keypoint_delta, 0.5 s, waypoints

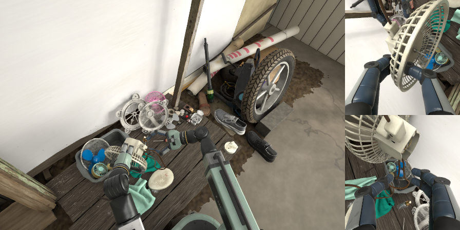R -29 913 457, -93 37 -3, -22 -49 84, 38, tips 0 -28 146, 12 27 147, -12 26 147. L -125 831 375, -3 65 76, -30 72 -63, 0, tips 0 -2 140, 12 -12 147, -12 -15 147. Camera 1340, 7 82 56, 100 -8 0

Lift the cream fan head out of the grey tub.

R473520493492489500498490513t500500500i500500500m500500500 L500499499500498502500498501t500477483i500529482m500521490
